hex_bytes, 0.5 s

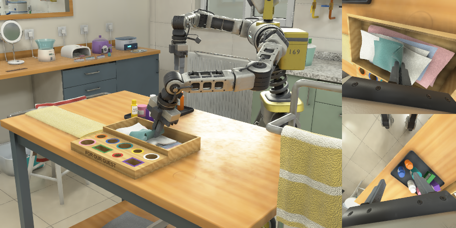R 40 370 1806, 0 100 -1, 25 -1 -97, 75. L -50 496 1315, -29 92 26, 68 39 -62, 4. Base. Camera 553, 0 31 95, 100 -1 0

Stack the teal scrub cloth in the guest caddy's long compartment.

80080080080080080051B7F98248007587FB803D22800800800
